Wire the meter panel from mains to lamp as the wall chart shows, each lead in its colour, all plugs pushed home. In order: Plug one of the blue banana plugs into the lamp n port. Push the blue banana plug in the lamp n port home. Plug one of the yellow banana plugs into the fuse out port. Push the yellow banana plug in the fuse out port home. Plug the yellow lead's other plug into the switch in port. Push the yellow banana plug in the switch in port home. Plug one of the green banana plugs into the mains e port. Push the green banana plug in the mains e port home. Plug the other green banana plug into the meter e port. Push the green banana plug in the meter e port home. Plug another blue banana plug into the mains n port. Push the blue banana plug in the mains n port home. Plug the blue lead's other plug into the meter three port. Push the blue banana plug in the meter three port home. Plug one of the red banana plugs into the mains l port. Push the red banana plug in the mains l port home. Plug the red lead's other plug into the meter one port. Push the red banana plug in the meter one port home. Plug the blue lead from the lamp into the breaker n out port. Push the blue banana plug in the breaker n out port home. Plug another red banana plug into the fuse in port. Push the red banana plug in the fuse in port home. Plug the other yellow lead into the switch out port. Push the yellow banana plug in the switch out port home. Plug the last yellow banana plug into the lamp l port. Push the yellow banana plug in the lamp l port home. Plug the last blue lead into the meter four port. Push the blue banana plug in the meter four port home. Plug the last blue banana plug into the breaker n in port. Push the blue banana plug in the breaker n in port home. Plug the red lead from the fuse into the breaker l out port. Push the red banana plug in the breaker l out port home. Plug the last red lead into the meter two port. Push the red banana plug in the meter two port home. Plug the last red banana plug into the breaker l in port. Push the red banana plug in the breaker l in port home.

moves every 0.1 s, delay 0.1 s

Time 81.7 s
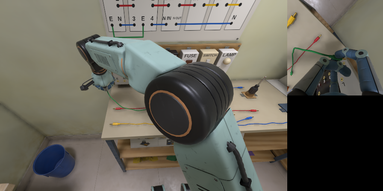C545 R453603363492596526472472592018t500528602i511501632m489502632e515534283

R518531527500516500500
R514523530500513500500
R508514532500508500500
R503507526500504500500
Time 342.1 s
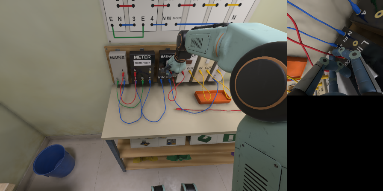C545 R541598391498591540495460591016t500528601i509495640m492495640e548523281

R499500512t500500502
Rt500500499i484506494m516507494
Ri485508496
Rm516508495
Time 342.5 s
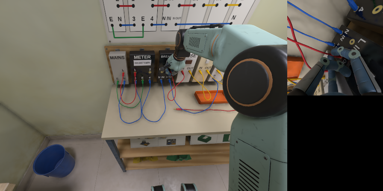C545 R541598394498592540495460591019t500528601i509492639m491492639e548525284

hold
R499501505t500500501i485508495
R499501501
R500501496
R500501496
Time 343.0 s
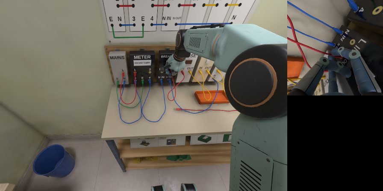C545 R541598392498591541495459591016t500528601i509496640m491495641e548524282

hold
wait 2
Rt500500499i509505501m491505501
Ri508504499m492504499
Ri508504499m492505499
